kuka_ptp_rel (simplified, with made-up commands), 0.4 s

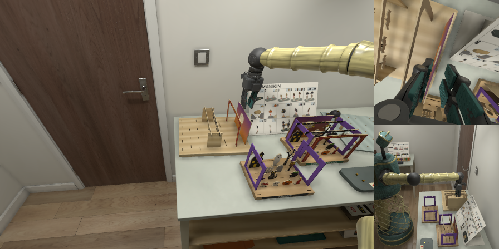R joints 125 48 44 82 -64 -77 27, 831 -448 223, -1 0 -100, -10 -100 0, 24. Torso joints 612. Base. Camera 136 -14 673, 78 -13 -61, -16 -99 0

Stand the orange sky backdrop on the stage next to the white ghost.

PTP_REL {A1 -1.03, A2 -0.55, A3 -0.60, A4 -0.18, A5 0.02, A6 1.52, A7 0.90}
